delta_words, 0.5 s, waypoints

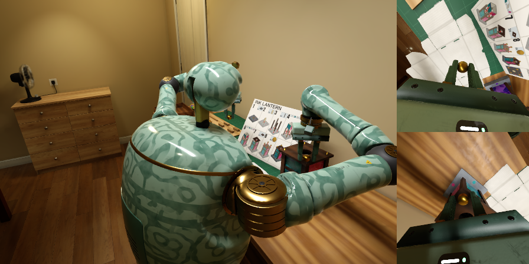R 352 437 765, -1 100 -1, -97 0 23, 34. L 132 416 1184, -1 100 -1, 95 0 -31, 24. Base. Camera 660, -2 39 92, 100 6 0

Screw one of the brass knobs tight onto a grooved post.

R right 1 ccw 35 close 19 L right 0 close 24 B500500500
